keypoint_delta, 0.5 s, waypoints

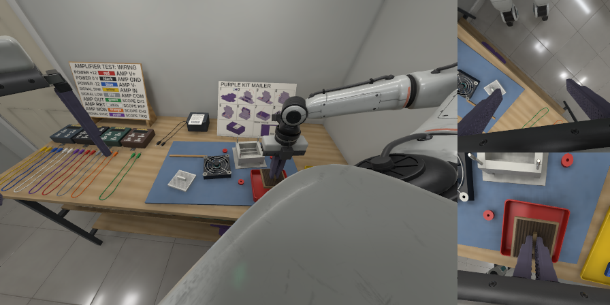R 171 450 364, 0 100 -1, 100 0 1, 7. L -279 187 161, 0 100 0, -69 0 -73, 128. Base. Head -47 43. Camera 550, 0 68 73, 100 0 0

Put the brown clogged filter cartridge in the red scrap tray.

R500517500507500501493500501 L500500500 B500500500
